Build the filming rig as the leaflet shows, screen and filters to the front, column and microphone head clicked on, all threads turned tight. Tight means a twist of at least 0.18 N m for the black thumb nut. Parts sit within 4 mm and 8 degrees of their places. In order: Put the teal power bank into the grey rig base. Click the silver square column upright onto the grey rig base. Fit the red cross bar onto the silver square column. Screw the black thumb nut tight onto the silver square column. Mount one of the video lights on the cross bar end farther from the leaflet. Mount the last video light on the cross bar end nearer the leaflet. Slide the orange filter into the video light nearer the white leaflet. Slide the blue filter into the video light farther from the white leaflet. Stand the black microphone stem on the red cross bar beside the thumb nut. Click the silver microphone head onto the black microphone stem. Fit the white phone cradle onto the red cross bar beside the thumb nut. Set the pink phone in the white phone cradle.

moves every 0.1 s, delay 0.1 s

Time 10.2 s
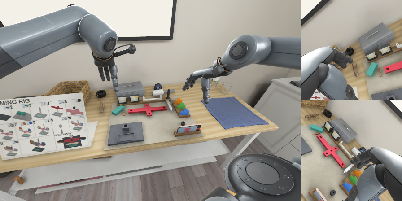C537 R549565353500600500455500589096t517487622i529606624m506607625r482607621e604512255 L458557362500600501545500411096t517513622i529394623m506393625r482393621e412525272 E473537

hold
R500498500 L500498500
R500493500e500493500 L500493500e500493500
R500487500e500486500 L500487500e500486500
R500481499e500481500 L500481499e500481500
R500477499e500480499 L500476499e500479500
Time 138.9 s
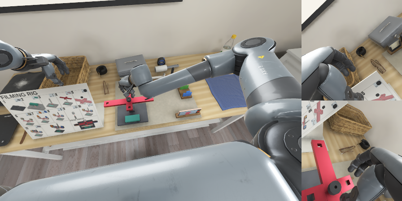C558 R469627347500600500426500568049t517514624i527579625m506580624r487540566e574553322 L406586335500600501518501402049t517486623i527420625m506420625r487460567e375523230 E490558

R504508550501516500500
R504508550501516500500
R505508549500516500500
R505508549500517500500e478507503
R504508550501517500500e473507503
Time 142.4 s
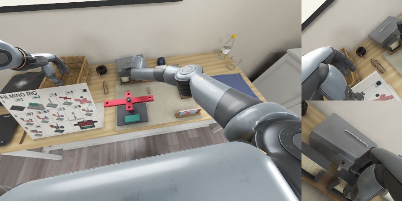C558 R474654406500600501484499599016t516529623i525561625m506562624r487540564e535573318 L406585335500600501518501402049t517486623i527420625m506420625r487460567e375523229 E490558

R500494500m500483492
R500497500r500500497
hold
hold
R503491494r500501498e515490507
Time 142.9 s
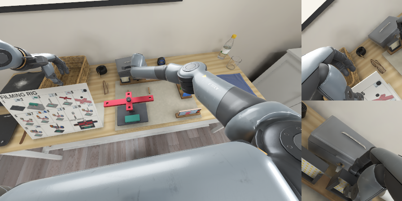C558 R474650407500600501484499599016t516529623i525561625m506562624r487540560e537572319 L406585335500600501518501402049t517486623i527420625m506420625r487460567e375523230 E490558

R506481487e530482512
R512477475500501500500
R515477462t506537483m500483491r500501499
R518476456500501500500
R518477454e544482499
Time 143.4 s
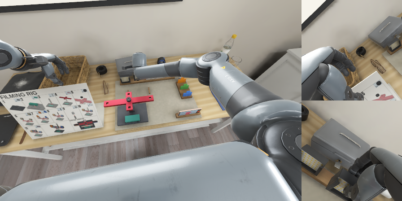C558 R478642396499600502485498599016t516529623i525561625m506562624r487541558e555564323 L406585335500600501518500402049t517486623i527420625m506420625r487460567e375523229 E490558

R518477454499501500500e539482497
R517477455e534484495
R517477455e532485493
R518477455499501499500e529485492
R519477454
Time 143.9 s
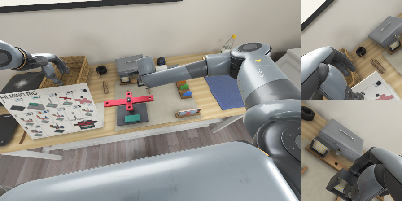C558 R488629371499600502486498599016t516529623i525561625m506562624r487542557e576556321 L406585335500600501518501402049t517486623i527420625m506420625r487460567e375523230 E490558

R518477455
R517479457
R515483461499501500500e517491491
R510495473e511494494
R505507486
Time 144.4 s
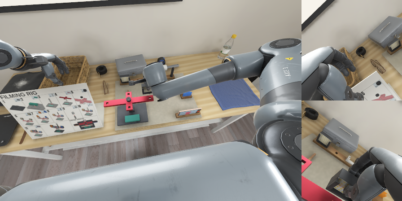C558 R497617348499600502488498599016t516529623i525561625m506562624r487542557e589550316 L406585335500600501518501402049t517486623i527420625m506420625r487460567e375523230 E490558

R502509494
hold
hold
hold
R500502499
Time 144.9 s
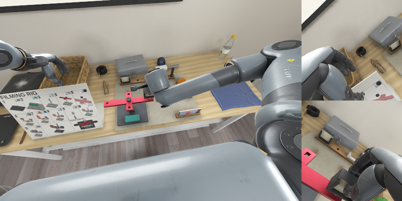C558 R498620344499600501488499599016t516529623i525561625m506562624r487542557e591551315 L406586335500600501518501402049t517486623i527420625m506420625r487460567e375523229 E490558

R500505499
R500505499t507537483i498478491r500501499
R501503499
R501502500
R500501500
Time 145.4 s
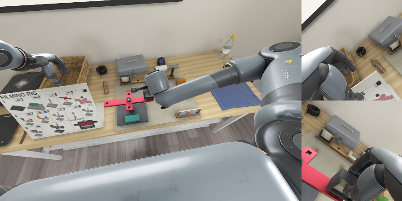C558 R498622343499600501488499599016t516529623i525561625m506562624r486543556e590552315 L406585335500600501518501402049t517486623i527420625m506420625r487460567e375523229 E490558

R500501499
R500501500
R500502500
R500502500
hold
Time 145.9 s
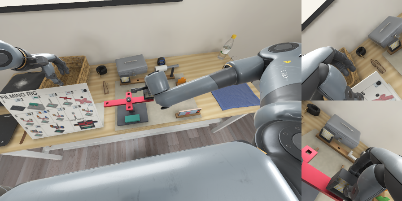C558 R498623344499600501488499599016t517529623i525561625m506561624r486543556e590553315 L406585335500600501518501402049t517486623i527420625m506420625r487460567e375523230 E490558

hold
hold
hold
R500503500501499500500
R500506500501498501500
R501506500
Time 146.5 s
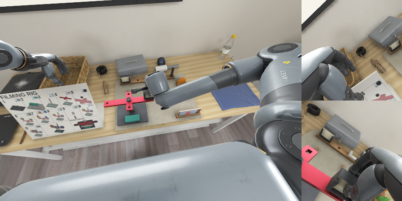C558 R498624344499600502487498599016t517529623i525561625m506561624r486543556e590553315 L406585335500600501518501402049t517486623i527420625m506420625r487460567e375523230 E490558

R501504500
R500502500
hold
hold
Rt503520494i499488496m500491496 L506508510
R500500500t501500500i500499500m500499500 L514516521
